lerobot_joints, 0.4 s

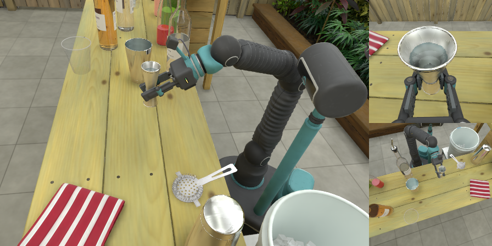R joints -60 -7 77 -17 51 -161, 371 438 1064, 62 62 -48, 71 -71 0, 26. Torso joints 130. Camera 29 889 1499, 31 -65 -69, -85 -52 10
{"j1.pos": -60.3, "j2.pos": -6.9, "j3.pos": 77.1, "j4.pos": -17.3, "j5.pos": 50.7, "j6.pos": -161.3, "grip.pos": 27, "t1.pos": 130.1}

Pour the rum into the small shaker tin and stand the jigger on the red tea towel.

{"j1.pos": -60.3, "j2.pos": -7.5, "j3.pos": 78.9, "j4.pos": -17.6, "j5.pos": 49.5, "j6.pos": -160.8, "grip.pos": 0, "t1.pos": 154.7}
